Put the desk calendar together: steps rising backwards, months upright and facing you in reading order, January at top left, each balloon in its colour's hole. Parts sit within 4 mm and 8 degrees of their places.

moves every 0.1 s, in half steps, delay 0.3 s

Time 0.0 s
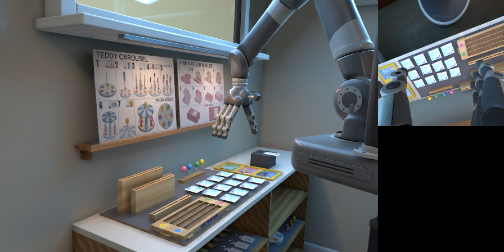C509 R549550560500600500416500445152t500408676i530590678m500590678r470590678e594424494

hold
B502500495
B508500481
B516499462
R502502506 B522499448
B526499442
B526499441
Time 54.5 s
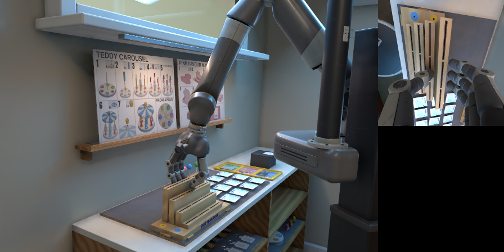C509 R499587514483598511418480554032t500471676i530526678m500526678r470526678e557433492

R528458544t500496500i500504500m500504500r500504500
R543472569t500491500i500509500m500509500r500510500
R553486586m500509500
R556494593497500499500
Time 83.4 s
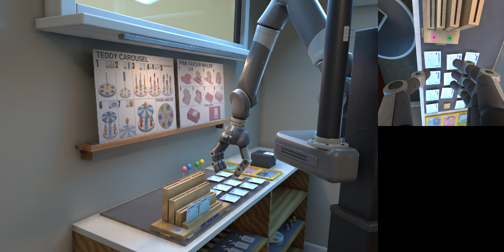C509 R541588559486599508418484555050t500462676i530535678m500536678r470535678e581432522

R484522608
R484522608
R485522607
R486526602
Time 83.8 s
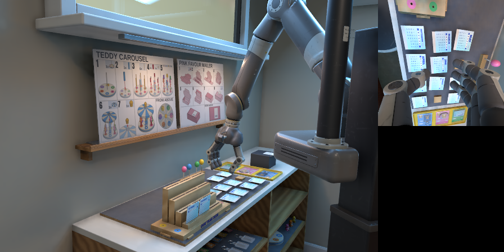C509 R539592583487599508418485555050t500462676i530535678m500536678r470535678e580443536

R488532593
R491536560
R497536528
R499524507
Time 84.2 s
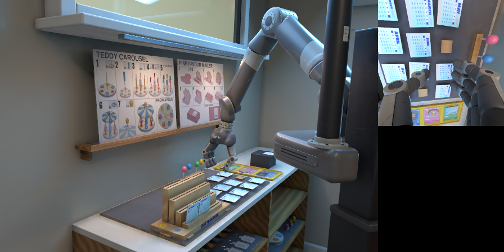C509 R535598606487599508418485555050t500462676i530535678m500536678r470535678e579456548

hold
R499502498
hold
hold
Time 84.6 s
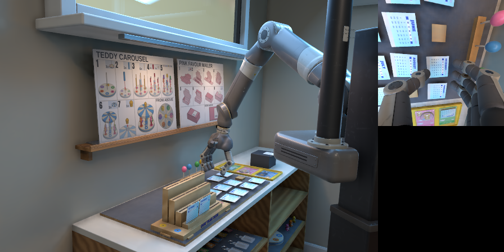C509 R535604612487599509418484555050t500462676i530535678m500536678r470536678e578461552

hold
hold
R500512500
R498524501
R498524501
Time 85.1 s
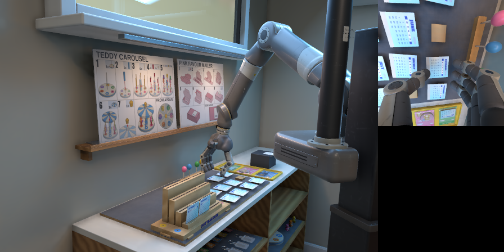C509 R535605612487599509418484555050t500462676i530535678m500536678r470536678e578461551

R499514503
R497508503
R493504505
R493504503
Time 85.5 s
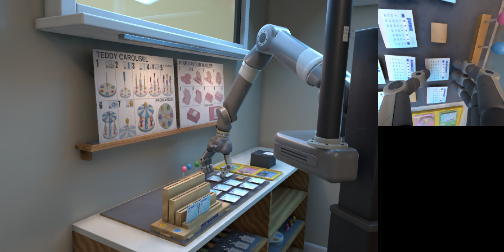C509 R534609612487599509418484555050t500462676i530535678m500536678r470536678e577464553

R496506502
hold
R500504500
hold
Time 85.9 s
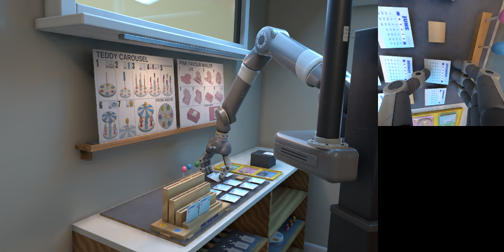C509 R533610613487599509418484555051t500462676i530535678m500536678r470536678e576466554

hold
hold
R502502499t500499500i500492500m500492500r500492500
R506500498501500502500i500488500m500488500r500488500
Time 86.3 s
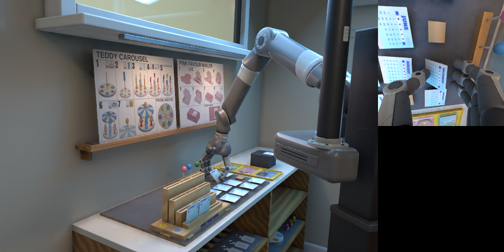C509 R533611613487599509418484555051t500462676i530535678m500536678r470536678e576466554

R507500495i500488500m500488500r500488500
R507500495502500504500i500493500r500493500
R505500496t500505500i500501500m500501500r500500499
R506500498501500502500t500503500i500497500m500497500r500497500
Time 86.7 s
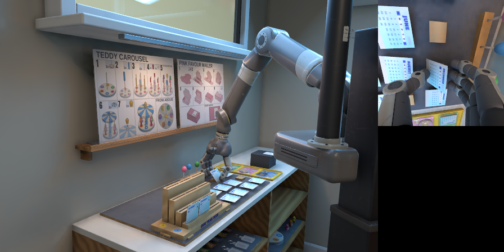C509 R534611613486599509418484555041t500461676i530525678m500526678r470525678e577466554

R506500498503500501500t500510500i500495500m500495500r500495500
R507500495503500503500t500511500i500495500m500495500r500496500
R507500495t500511500m500497500r500497500
R507500497t500511500i500497500m500497500r500497500
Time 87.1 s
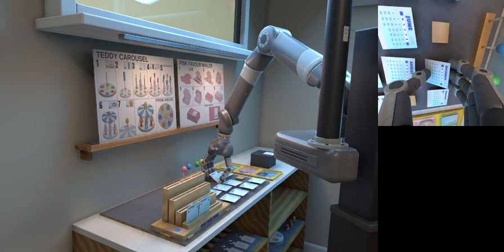C509 R535611612485598510418481555033t500465676i530522678m500522678r470521678e578464554

R506496498t500501500r500498500
R507490495497500499500t500501499i500497499m500497499r500497499
R509484492497500497500t500503499i500495499m500495499r500495499
R511478491498500496500
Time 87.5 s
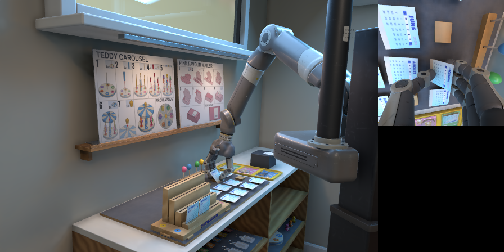C509 R537610611484598511419480555018t500477676i530518678m500518678r470518678e580463554

R515478489498500496500t500501501i500498501m500498501r500499501
R516480491497500497500t500503501i500497501m500497501r500497501
R516482491t500503501i500496501m500496501r500497501
R513486490499500498500t500504500i500495500m500495500r500495500
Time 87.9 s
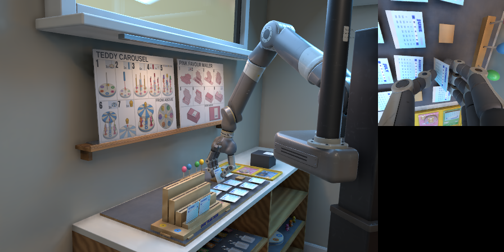C509 R539606609486598510418483555012t500478675i530514677m500514678r470514677e581459552

R507490495t500505500i500495500m500495500r500495500
R504494498t500505500r500495500
Rt500505500r500497500
R502498499t500505500
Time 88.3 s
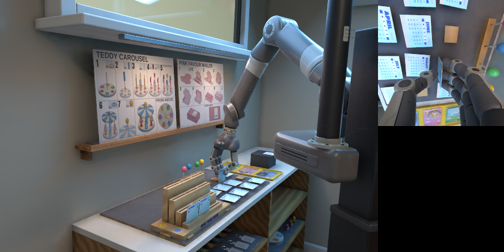C509 R542603607487599509418484555004t500482676i530509678m500509678r470510678e582456550

R500494500t500501499i500498499m500498499r500499499
R500488500t500503498i500496498m500496498r500497498
R500480500t500506497i500495498m500495498r500495498
R500476500t500507497
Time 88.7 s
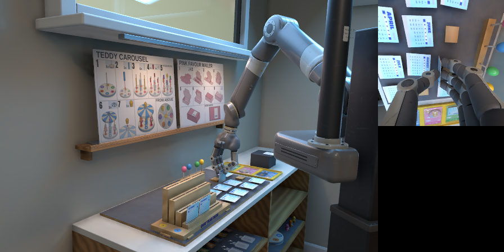C509 R542602607487599509418484555000t500485676i530508679m500508679r470507678e582456549

R500484500
hold
Rr500497499
hold
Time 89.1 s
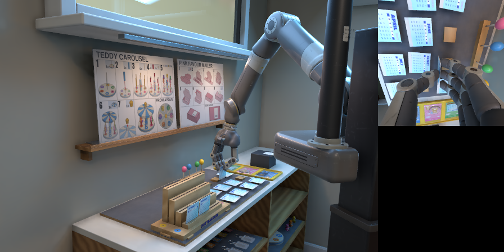C509 R542598607487599509418484555000t500486675i530506678m500506678r470506678e583453548

R499496498
R499486487
R497478473
R493482440502500499500
R491492410501500497500
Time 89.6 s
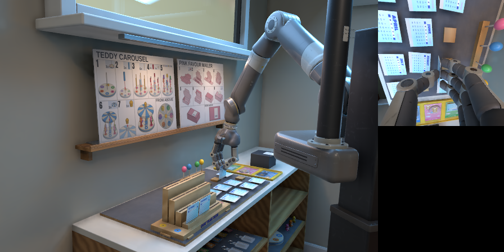C509 R542597606487599509418484555000t500486675i530506678m500506678r470506678e583452547

R491494395501500497500
R491494388501500497500
R491496388503500497500
R491496388
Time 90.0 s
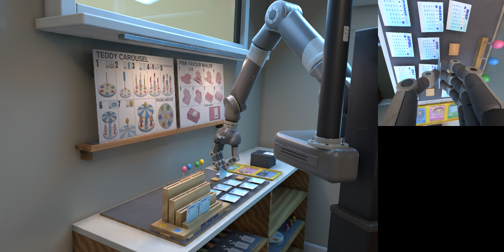C509 R540594588488599510418484555000t500486675i530506678m500506678r470506678e580443537

R491494388501500497500
R491494390501500497500
R491496390501500497500
R489496389501500497500
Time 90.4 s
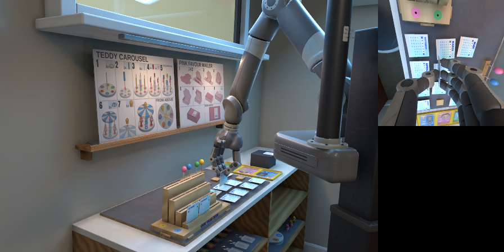C509 R538593564489599512418484555000t500486675i530506678m500506678r470506678e573436523

R484496393501500497500
R477496397
R464498402
R455502413
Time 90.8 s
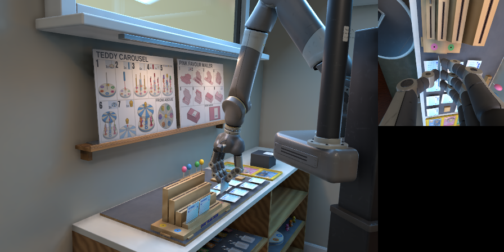C509 R536592540491599514418485554000t500486675i530506678m500506678r470506678e566431505

R459506435502500499500
R470510456
R485508476
hold
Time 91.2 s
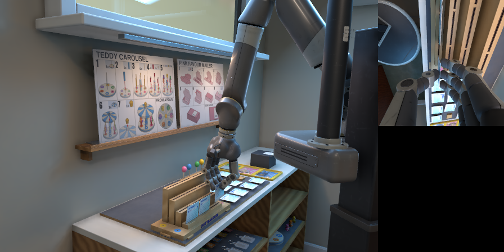C509 R527592521491599515418485555000t500486675i530506678m500506678r470506678e558431489

R500500500
hold
hold
R500500500
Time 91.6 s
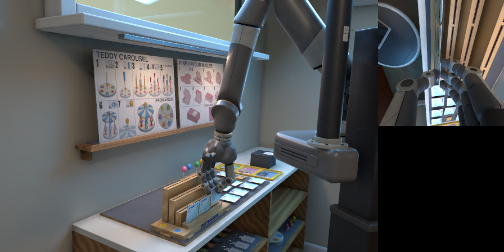C509 R525593518491599515418485555000t500486675i530506678m500506678r470506678e556432486

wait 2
R500500500501500497500
R497502499502500495500
R495504498505500496500
R497506499
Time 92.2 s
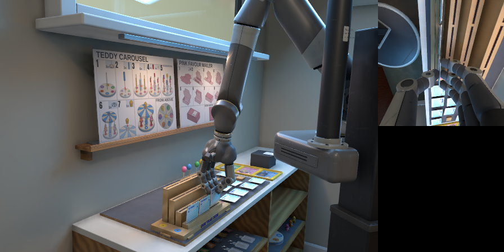C509 R525593518492599515417485554000t500486675i530506678m500506678r470506678e556432486

R499506498502500499500
R499504498
R497504499
R498504496
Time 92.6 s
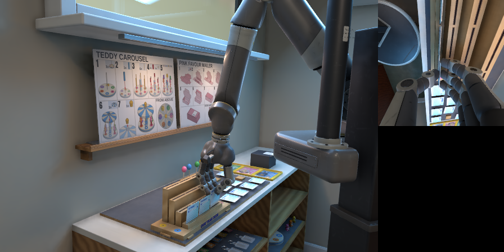C509 R524594518494598517417486554000t500486675i530506678m500506678r470506678e554434482

R501504497498500501500
R503504501494500502500
R505506507490500507500
R507506510486500508500
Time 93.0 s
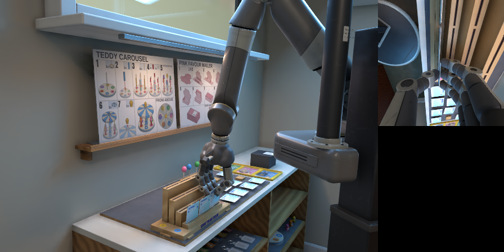C509 R524596517494598517417486554000t500486675i530506678m500506678r470506678e552434482

R505504511489500509500
hold
hold
R500500500498500501500
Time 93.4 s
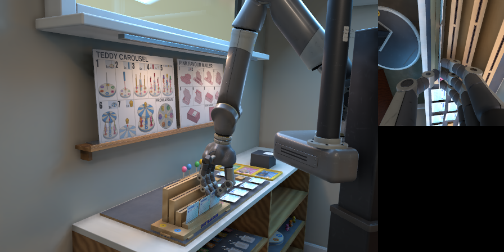C509 R525597519489599509418486555000t500486675i530506678m500506678r470506678e557434497

hold
hold
Rt500505498i500498499m500498499r500497499
R501498497t500501500i500499500m500499500r500499500
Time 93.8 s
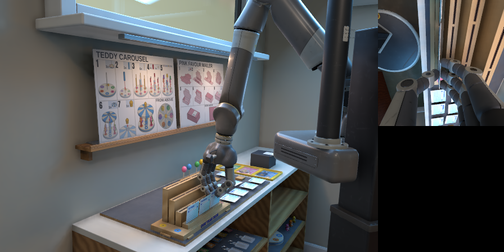C509 R525597519488599508418486555000t500486675i530506678m500506678r470506678e558434499

Rt500499500i500501500m500501500r500501500
Rt500498500i500502500m500502500r500502500
Rt500497500i500504500m500504500r500504500
Rt500496500i500504500m500504500r500504500
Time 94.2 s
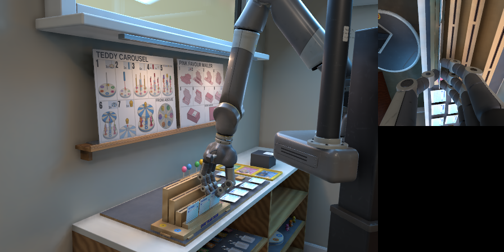C509 R525597519488599508418485555000t500485676i530507678m500507678r470507678e558434499

Rt500498500i500506500m500506500r500506500
Rt500501500i500505500m500505500r500505500
hold
R502498499
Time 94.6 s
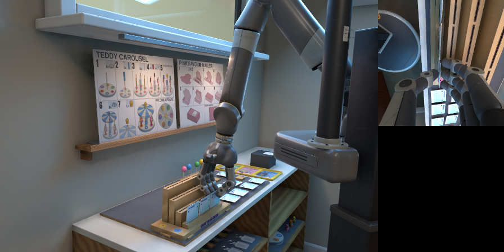C509 R525597519488599508418486555007t500481676i530511678m500511678r470511678e558434499

R504498498
hold
hold
R500498500
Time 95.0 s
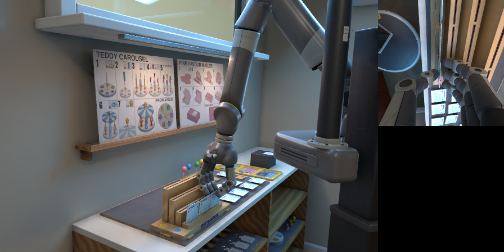C509 R525596518488599508418485555008t500483676i530514678m500514678r470515678e558433499

R502484499
R503470503
R511460515
R521460534t500496500i500504500m500504500r500504500
R535474561t500487500i500513500m500513500r500513500
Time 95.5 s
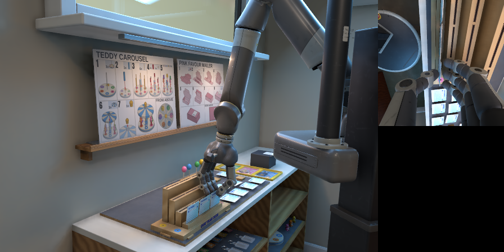C509 R526594518488599508418485556008t500483676i530515678m500515678r470515678e561431497

R548492580t500480500i500518500m500518500r500517500
R554500588t500483500i500517500m500517500r500517500
R554502590
R554504588
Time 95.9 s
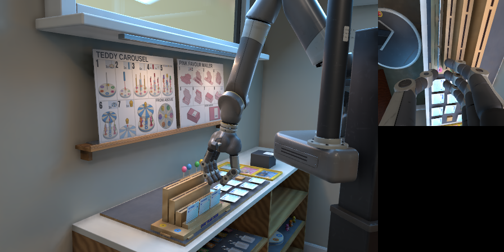C509 R532587528488599508418485555023t500476676i530522678m500522678r470522678e572427503

R555508587
R554512588
R553516586503500501500
R553518586
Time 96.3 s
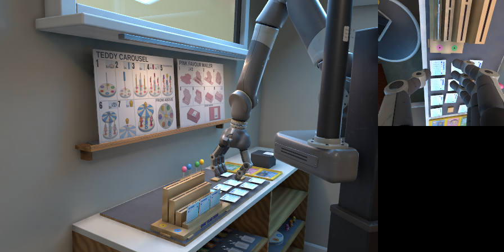C509 R544588548488599508418486555050t500463676i530536678m500536678r470536678e582429517

R553522586
R553526586
R551528582
R546532576
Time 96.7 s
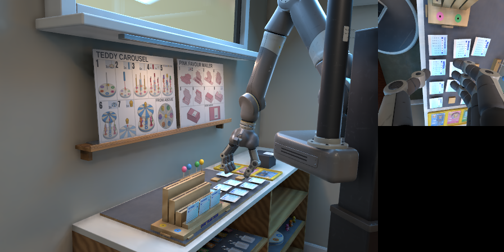C509 R555592567487599508418485555050t500462676i530536678m500536678r470536678e591434531

R542536567
R526538541
R510534518
R502520504
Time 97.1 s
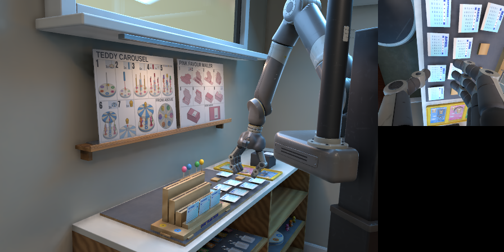C509 R566599585487599508418485555050t500462676i530536678m500536678r470536678e599443543

R500506500
R499502498
hold
R500500500
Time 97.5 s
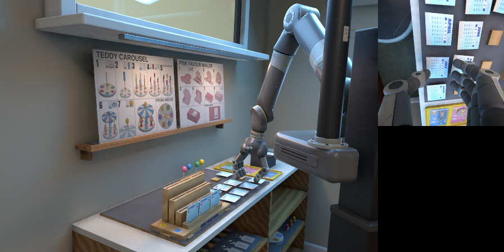C509 R569605589487599508418485555050t500462676i530536678m500536678r470536678e599447547

hold
hold
hold
R501510502
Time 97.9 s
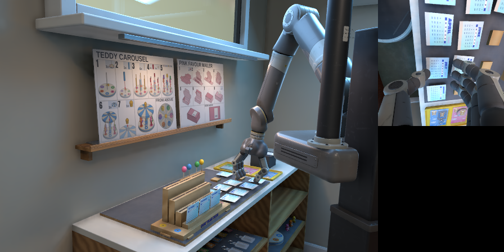C509 R569605589487599509418485555050t500462676i530536678m500536678r470536678e599447547

R501520502
R501522502
R500516500
R498508501
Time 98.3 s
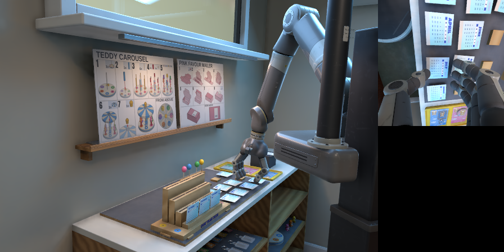C509 R569606589487599509418485555050t500462676i530536678m500536678r470536678e599449548

R495502504
R493500505
R494500502
R496504502
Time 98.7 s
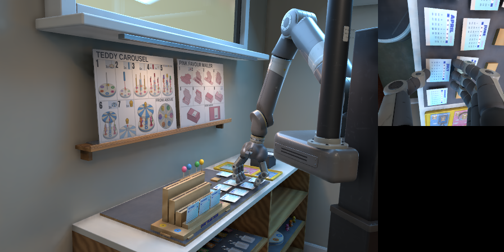C509 R569609589487599509418485555050t500462676i530536678m500536678r470536678e598450550

R498506501
R498506501
hold
hold
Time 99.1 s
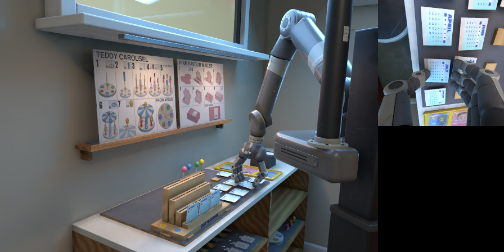C509 R568610590487599509418485555050t500462676i530536678m500536678r470536678e597451550

R504500498501500502500i500495500m500496500r500495500
R506500498i500488500m500488500r500487500
R507500495502500504500i500488500m500488500
R507500495i500487500m500488500r500487500
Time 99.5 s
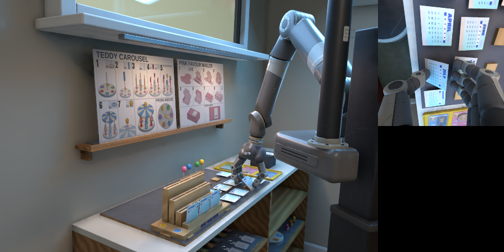C509 R568610590487599509418485555051t500462676i530536678m500536678r470536678e597451550

R507500497501500502500t500504499i500500499m500500499r500500499
R506500498501500502500t500509499i500500499m500500499r500500499
R507500495502500504500t500507500i500497500m500496500r500497500
R507500495t500511501i500496501m500496501
